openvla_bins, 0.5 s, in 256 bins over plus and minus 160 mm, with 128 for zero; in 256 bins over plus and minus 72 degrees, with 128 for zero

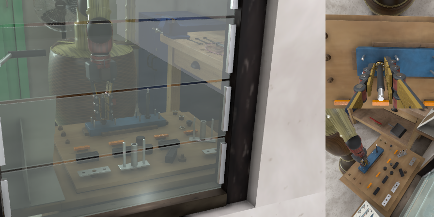R -200 16 1456, 0 95 33, 89 -14 43, 20. Base. Camera 596, 2 -94 -34

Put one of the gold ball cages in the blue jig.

128 131 129 128 128 128 60 128 128 128
